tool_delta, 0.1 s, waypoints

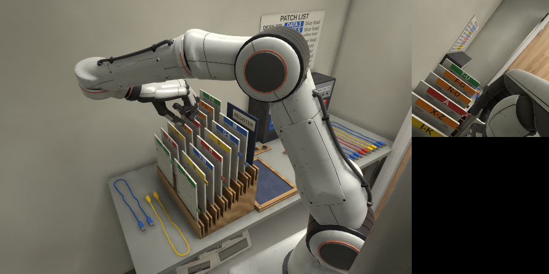R -73 360 697, 37 91 20, 77 -42 47, 12, tips 21 49 176, 34 83 178, 9 83 178, -14 57 94, -31 55 85. Base. Camera 705, -1 53 85, 100 1 0

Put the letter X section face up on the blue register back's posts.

R542522529495501500499t500500500i500500500m500500500r500500500l500500500 B500500500
